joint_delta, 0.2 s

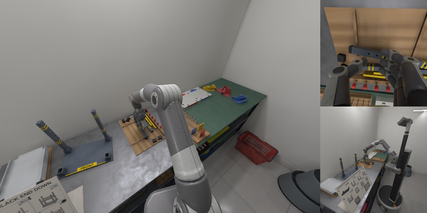R joints -5 44 14 83 -33 69 -15, 657 150 89, -6 -5 -100, 93 35 -7, 34, tips 0 -29 175, 30 27 178, 0 28 178, -30 27 178. Torso joints 786. Base. Camera 23 138 806, 75 -17 -64, -22 -97 0

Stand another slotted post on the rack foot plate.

R483518482465499527609501t500500500i500500500m500500500r500500500 T501 B500500500
